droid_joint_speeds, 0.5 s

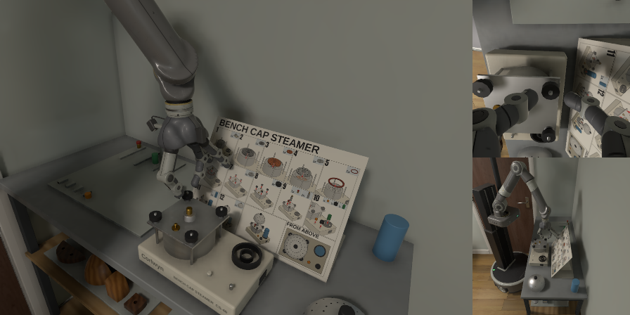R joints -31 30 -27 120 5 37 -38, 525 38 960, 4 -9 -100, 92 39 0, 35, tips 0 -30 175, 30 124 157, 0 28 178, -30 125 157. Torso joints 834. Base. Camera 282 -511 1342, 51 73 -45, 84 -54 7

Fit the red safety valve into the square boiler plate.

[-0.08, -0.08, 0.03, 0.05, -0.10, -0.01, -0.06, 0.85, 0.000, 0.007, 0.000, 0.000, 0.000, 0.002, 0.000, -0.009, -0.002, 0.000, -0.001, 0.002, 0.000, 0.000, 0.000, 0.000]
